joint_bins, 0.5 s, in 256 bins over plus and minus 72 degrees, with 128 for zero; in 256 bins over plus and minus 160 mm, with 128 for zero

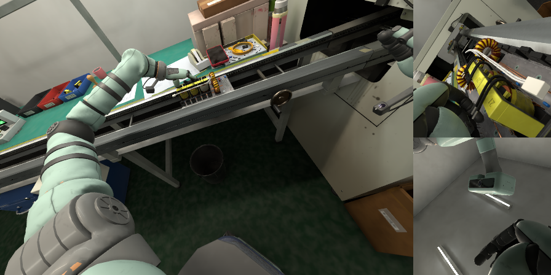R joints 86 37 -45 67 -135 -98 -139, 606 -6 959, 11 88 47, -84 -17 52, 9, tips 13 24 104, 13 55 105, 6 36 62. L joints 28 89 6 86 137 -69 -33, 603 460 782, 22 -5 -97, -67 71 -19, 13, tips 14 -20 91, 15 -56 92, 5 -37 63. Torso joints 45. Camera 289 55 1102, 35 50 -79, 55 -79 -27

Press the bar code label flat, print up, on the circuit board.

128 128 128 128 128 128 128 29 128 128 128 128 128 128 128 128 128 130 128 125 126 133 124 131 38 128 126 127 128 128 128 128 128 128 128
